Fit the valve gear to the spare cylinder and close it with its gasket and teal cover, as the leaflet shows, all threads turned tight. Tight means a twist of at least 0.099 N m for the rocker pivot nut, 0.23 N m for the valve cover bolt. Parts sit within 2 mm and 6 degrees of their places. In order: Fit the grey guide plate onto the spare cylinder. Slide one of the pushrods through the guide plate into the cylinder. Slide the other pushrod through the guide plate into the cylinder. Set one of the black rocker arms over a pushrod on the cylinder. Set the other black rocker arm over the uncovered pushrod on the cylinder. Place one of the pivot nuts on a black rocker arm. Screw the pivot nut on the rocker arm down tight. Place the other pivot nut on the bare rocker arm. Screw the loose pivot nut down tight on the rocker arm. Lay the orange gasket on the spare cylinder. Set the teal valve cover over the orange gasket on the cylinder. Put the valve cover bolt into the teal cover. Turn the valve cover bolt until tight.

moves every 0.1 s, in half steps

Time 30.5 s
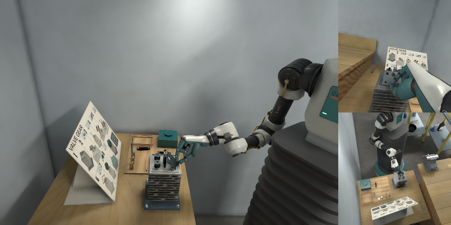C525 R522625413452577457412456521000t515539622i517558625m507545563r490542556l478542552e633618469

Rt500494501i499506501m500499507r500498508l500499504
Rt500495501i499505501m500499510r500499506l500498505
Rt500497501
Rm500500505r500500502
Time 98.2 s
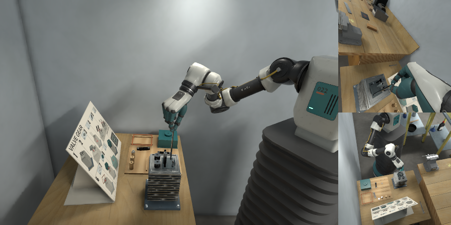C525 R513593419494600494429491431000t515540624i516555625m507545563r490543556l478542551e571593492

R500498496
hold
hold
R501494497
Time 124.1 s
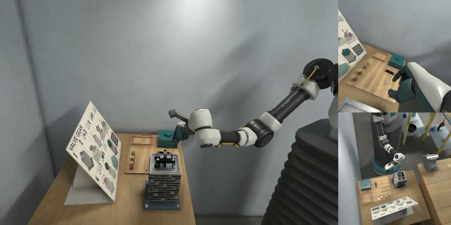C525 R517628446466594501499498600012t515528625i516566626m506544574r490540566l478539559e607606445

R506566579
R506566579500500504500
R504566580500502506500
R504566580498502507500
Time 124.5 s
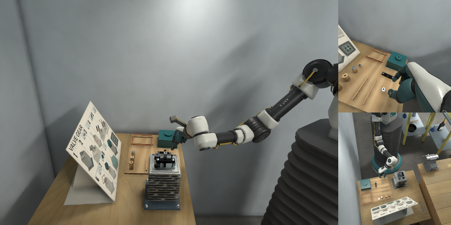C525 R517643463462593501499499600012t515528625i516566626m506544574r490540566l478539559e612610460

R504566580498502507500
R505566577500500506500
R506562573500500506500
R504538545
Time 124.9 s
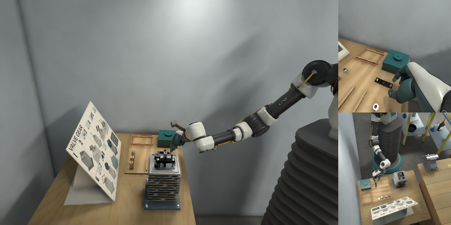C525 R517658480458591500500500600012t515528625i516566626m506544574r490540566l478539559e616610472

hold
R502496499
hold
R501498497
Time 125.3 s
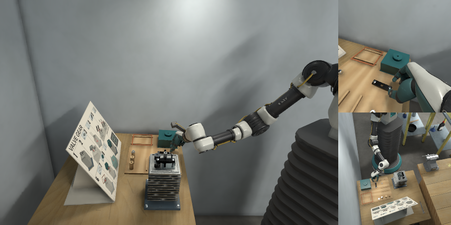C525 R517660482457590500500500600012t515528625i516566626m506544574r490540566l478539559e617610474

R495512498
R490526497
R489526498499500498500
R491520499
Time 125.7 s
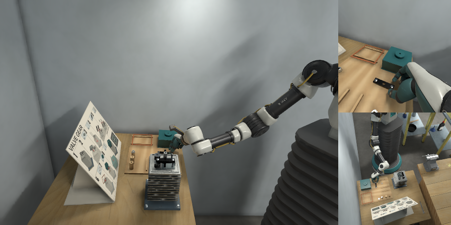C525 R515664482458591500500500600012t515528625i516566626m506544574r490540566l478539559e615610470

R493514498
R497510499
R499504498
hold
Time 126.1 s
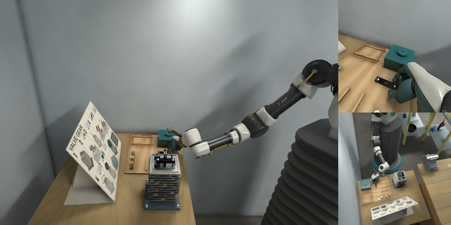C525 R514667482458591500500500600012t515528625i516566626m506544574r490540566l478539559e613610468

R502498499
Rt500506500i500495500
hold
Rt500506500i500494500
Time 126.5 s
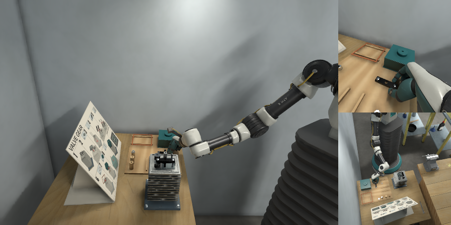C525 R514667482458591500500500600006t515532625i516562626m506544574r490540566l478539559e613610468

Rt499506500i500494500
Rt500506498i501494498
Rt501518493i503484493m500500498r500500498l501501498
Rt503529487i505474487m500500497r500500497
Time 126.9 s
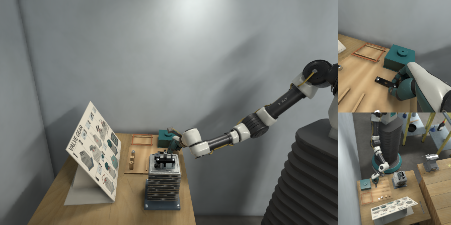C525 R514667482458591500500500600003t516533625i516559625m506544574r490540566l478539559e613610468

Rm500500497r500500497l501501497
Rt502520493i503482493m500500497r500500497
Rt501514496i502487496m500500497r500500497l501500498
Rt501514495m500500497r500500497l500500498
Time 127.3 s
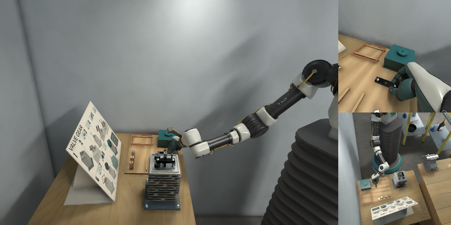C525 R514667482458591500500500600002t516534624i516560625m506544570r490540562l479540556e613610468

Rm500500497r500500497l500500498
Ri501486495m500500497l500500498
Rm500500497r500501497l500501498
hold
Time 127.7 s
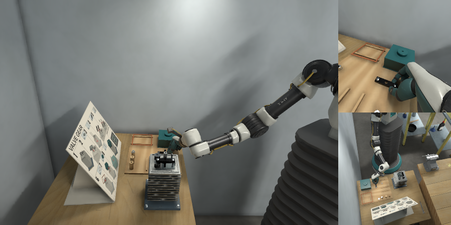C525 R514667482458591500500500600003t516535624i516560626m506544566r490540559l479540553e613610468

R502498499m500500497l500501498
R500498500
Rt502515495i503484494m500501498r500501499l500501499
Rt502518494i503481493
Rt503521492i504479491r500501499
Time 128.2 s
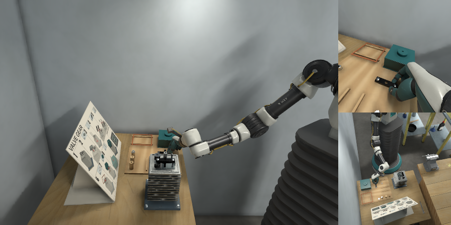C525 R514667482458591500500500600003t515534624i516560625m507545563r490542557l478542551e613609468

Rt503524490i505476489r500501499
R501488497t503529488i505472487
R501470491t504530487i506471486r499501499
R501448474t503523491i504478491
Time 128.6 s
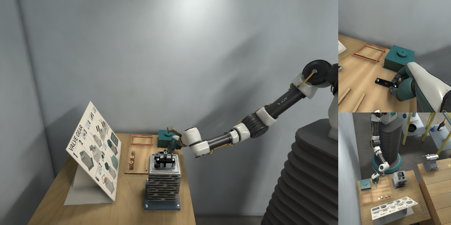C525 R514665481458591500500500600002t515535624i516559625m507545563r490542556l478542551e613610468

R501432452t502515495i502486495m500500499l500500499
R500424432501498502500t502517494i503484494
R500424421t503520493i504480492
R499424417500498500500t503523491i504477490m500500501l501500500
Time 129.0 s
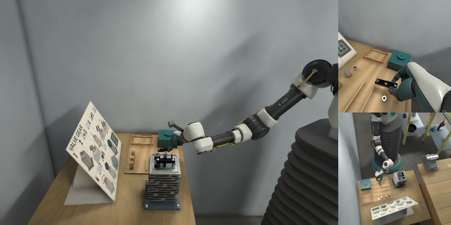C525 R514651469458591500499500600003t515535624i517560626m507545562r489543555l478542550e613610463

R498422415500496500500t504526489i503474488
R501422416t505528488i502472486
R501424418500498500500t506529487i503471485
R501424416500498500500
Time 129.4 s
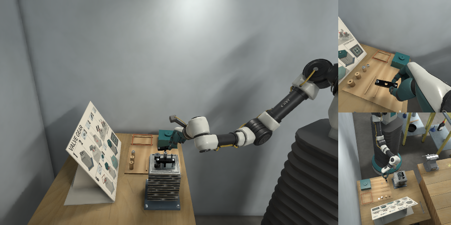C525 R513635451458591499497500600002t514535624i516559625m507545563r489543555l478542550e609609451

R501424416500496500500t506530487i505471486
R501424416
R499424417500498500500
R500434415500498500500
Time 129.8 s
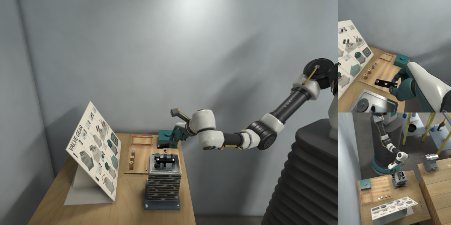C525 R513620433458591498495500600002t515535624i517559625m507545563r489543555l478542550e606603435

R500448410500496500500
R503468428
R503482463
hold
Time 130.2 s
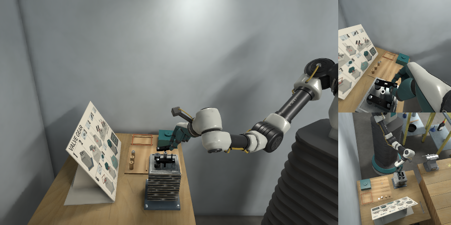C525 R513613419458591498494500600002t515535624i517559625m507545563r489543555l478542550e604597423

Rt507530487
hold
hold
R504498499500502504500
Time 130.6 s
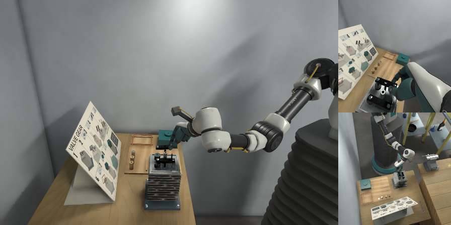C525 R513613419458591497494500600002t518535624i516559625m507545563r489543555l478542550e604597423

R506500498499504509500
R506502498500504511500t502529486
R504500499500504511500
R504502499500504511500
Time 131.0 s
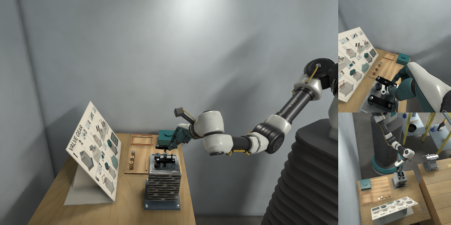C525 R513613419452588498496500600002t519535624i516560625m507545563r489543555l478542550e606599424

R506500500500504511500
R506500498499504509500t500528487
R506500498497504510500
R506502498499504509500
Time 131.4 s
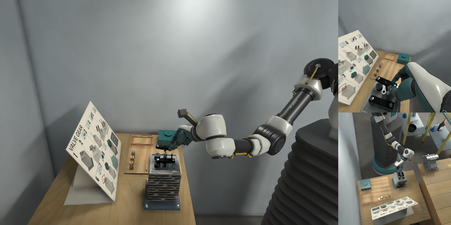C525 R513614419446584499499501600002t519535624i516560625m507545563r489543555l478542550e608601424

R504504500501504508500
R503506501500502504500t500521492i504477490m500500499
R502506499t499513496i502485495r500501500
R502502499t498512496i502486495
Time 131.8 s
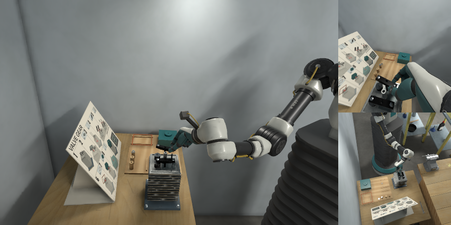C525 R513616419443582499501501600003t518535624i516560625m507545562r490543555l478542550e610602424

hold
hold
R504496500
hold
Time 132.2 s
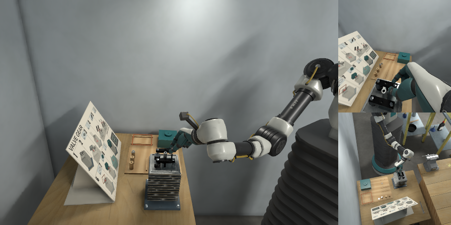C525 R513616419444583499501501600003t515534624i516560625m507545562r490543555l478542550e610602424

R504496499501500502500
R504496499501498502500
R504496499503498501500
R503496501503498503500
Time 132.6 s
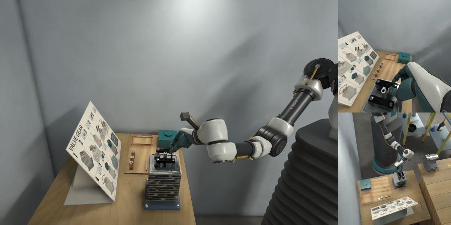C525 R514616419443582500500501600003t515534624i516560625m507545562r490543555l478542550e610603424

R502496499501498504500
hold
R504496499501498502500
R504496500501498504500
